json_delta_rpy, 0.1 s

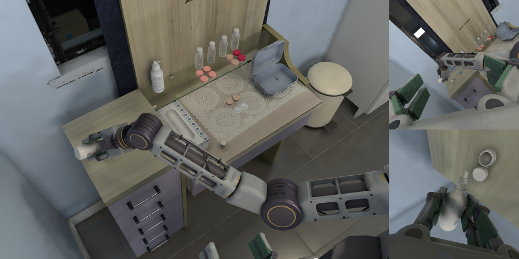R 912 -286 199, 76 -2 -65, -46 69 -56, 39. L 484 -35 374, 51 -86 -9, -80 -43 -42, 112. Camera 528 164 1089, 10 -54 -84, -98 -19 1

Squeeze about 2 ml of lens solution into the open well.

{"right": {"position": {"x": 2.3, "y": -3.4, "z": -2.2}, "rotation": {"roll": 3.3, "pitch": 0.1, "yaw": -2.7}, "grip": 0.33}}
